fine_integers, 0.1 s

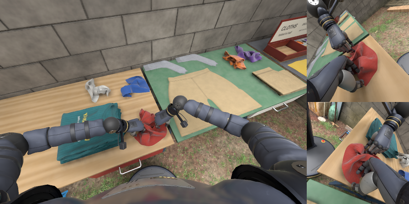R 407 -88 817, 2 -11 -99, -17 98 -11, 17, tips 15 23 124, 15 68 125, 6 43 74, -10 40 66, -21 39 59. L 374 57 816, 0 -1 -100, -34 94 -1, 14, tips 15 -26 124, 15 -66 125, 6 -43 74, -10 -40 66, -22 -39 60. Base. Head -5 55. Camera 121 -6 1496, 57 -5 -82, -9 -100 0
40682,-8761,81727,-2703,31110,-1738,1719,1525,2345,12430,1516,6794,12531,635,4335,7443,-995,4003,6615,-2147,3920,5938,37356,5735,81576,-5403,30918,-113,1357,1478,-2606,12445,1502,-6586,12514,640,-4340,7423,-1006,-4049,6628,-2162,-3907,5997,0,0,0,-875,9604

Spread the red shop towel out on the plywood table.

40615,-8339,81514,-2715,31190,-1583,1991,1519,2326,12421,1416,7394,12531,626,4398,7390,-1002,4041,6601,-2095,3846,5939,37384,5850,81258,-5420,30939,6,156,1578,-3606,12245,1602,-5586,12314,641,-4340,7123,-1006,-4049,6328,-2062,-3907,5697,1,0,-1,-852,9599
